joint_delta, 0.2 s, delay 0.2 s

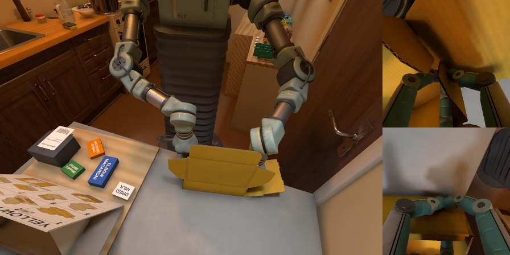R joints 55 3 -80 66 85 -96 -63, 491 40 31, 0 5 -100, -90 43 2, 5, tips 0 -10 142, 6 0 139, -13 9 144. L joints 54 32 -70 64 -144 89 90, 558 267 27, 2 -1 -100, 8 100 -1, 0, tips 0 9 143, 5 -5 143, -5 -4 142. Torso joints 484. Base. Camera 907 101 649, -69 -8 -72, -14 99 3

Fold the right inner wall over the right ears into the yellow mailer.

R500499498512501493546495t500512493i485495490m521487485 L519484485469513512454512t500484490i480513483m520513483 B500500500
